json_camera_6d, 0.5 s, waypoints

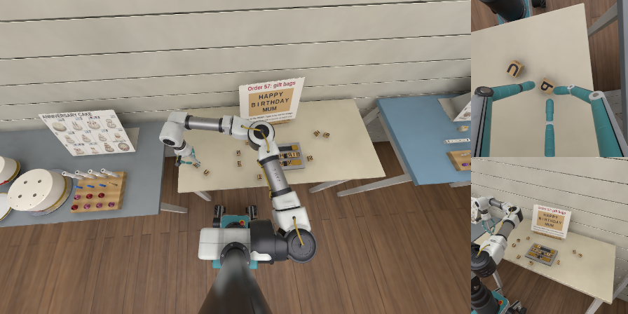R -239 26 926, 7 40 91, -80 -53 29, 33, tips 0 -38 200, 13 8 200, -13 8 200. Base. Camera 922, 0 -36 -93
{"arm": {"position": [-0.239, 0.026, 0.926], "rotation": [-0.600, 0.748, -0.282, -0.797, -0.531, 0.289], "gripper": 0.033, "thumb": [0.000, -0.038, 0.200], "index": [0.013, 0.008, 0.200], "middle": [-0.013, 0.008, 0.200]}, "base": [0.000, 0.000, 0.000]}

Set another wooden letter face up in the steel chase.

{"arm": {"position": [-0.246, 0.027, 0.927], "rotation": [-0.593, 0.751, -0.289, -0.803, -0.528, 0.275], "gripper": 0.033, "thumb": [0.000, -0.038, 0.200], "index": [0.013, 0.008, 0.200], "middle": [-0.013, 0.008, 0.200]}, "base": [0.000, 0.000, 0.000]}
